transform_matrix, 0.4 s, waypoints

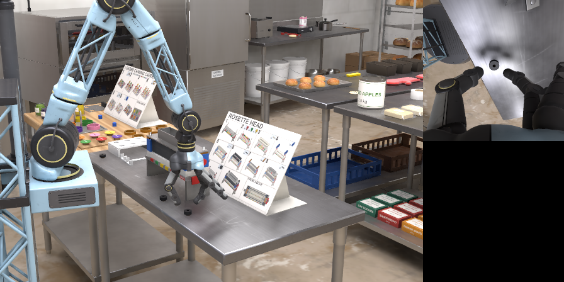R 478 -26 60, 0 0 -100, 99 -10 0, 42, tips 0 -34 176, 30 125 157, 0 31 178, -30 125 157. Base. Camera 20 -1886 841, 27 92 -29, 96 -28 0
matrix: 0.102 0.995 -0.001 0.478 0.995 -0.102 -0.004 -0.026 -0.004 0.000 -1.000 0.060; gripper: 0.042; thumb: 0.000 -0.034 0.176; index: 0.030 0.125 0.157; middle: 0.000 0.031 0.178; ring: -0.030 0.125 0.157
base: 0.000 0.000 0.000

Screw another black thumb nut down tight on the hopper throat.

matrix: 0.094 0.996 0.000 0.478 0.996 -0.094 -0.004 -0.026 -0.004 0.000 -1.000 0.025; index: 0.030 0.126 0.156
